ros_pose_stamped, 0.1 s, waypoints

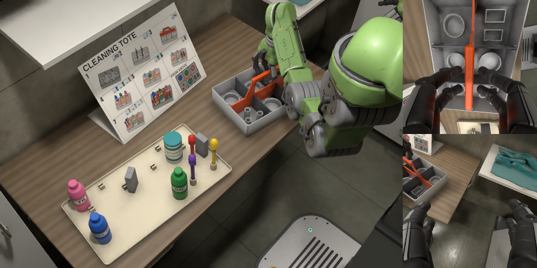R 326 -489 259, 73 15 -67, 36 -92 18, 126, tips 18 -74 147, 18 74 147, -18 74 147, -18 -74 147. L 487 -134 138, 8 -2 -100, -97 22 -9, 26, tips 18 21 147, 18 -21 147, -18 -21 147, -18 21 146. Base. Camera -79 778 1204, 41 -43 -80, -73 -68 -1
right_pose: {position: {x: 0.3261, y: -0.4891, z: 0.2594}, orientation: {x: 0.890, y: 0.206, z: 0.407, w: 0.007}}
right_gripper: {position: 0.1261}
right_thumb: {thumb_x: 0.0184, thumb_y: -0.0738, thumb_z: 0.1467}
right_index: {index_x: 0.0184, index_y: 0.0737, index_z: 0.1467}
right_middle: {middle_x: -0.0184, middle_y: 0.0737, middle_z: 0.1467}
right_ring: {ring_x: -0.0184, ring_y: -0.0737, ring_z: 0.1467}
left_pose: {position: {x: 0.4865, y: -0.1344, z: 0.1376}, orientation: {x: -0.624, y: 0.780, z: -0.035, w: 0.026}}
left_gripper: {position: 0.0261}
left_thumb: {thumb_x: 0.0184, thumb_y: 0.0210, thumb_z: 0.1467}
left_index: {index_x: 0.0184, index_y: -0.0211, index_z: 0.1470}
left_middle: {middle_x: -0.0184, middle_y: -0.0207, middle_z: 0.1466}
left_ring: {ring_x: -0.0184, ring_y: 0.0209, ring_z: 0.1463}
base: {forward: 0.0000, left: 0.0000, turn_left: 0.000}

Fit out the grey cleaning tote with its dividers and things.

right_pose: {position: {x: 0.3259, y: -0.4886, z: 0.2596}, orientation: {x: 0.890, y: 0.208, z: 0.406, w: 0.009}}
right_index: {index_x: 0.0184, index_y: 0.0736, index_z: 0.1467}
right_middle: {middle_x: -0.0184, middle_y: 0.0736, middle_z: 0.1467}
left_pose: {position: {x: 0.4867, y: -0.1351, z: 0.1500}, orientation: {x: -0.625, y: 0.780, z: -0.037, w: 0.026}}
left_gripper: {position: 0.0265}
left_thumb: {thumb_x: 0.0184, thumb_y: 0.0206, thumb_z: 0.1467}
left_index: {index_x: 0.0184, index_y: -0.0206, index_z: 0.1469}
left_middle: {middle_x: -0.0184, middle_y: -0.0202, middle_z: 0.1466}
left_ring: {ring_x: -0.0184, ring_y: 0.0210, ring_z: 0.1462}
base: {forward: -0.0003, left: 0.0001, turn_left: 0.000}
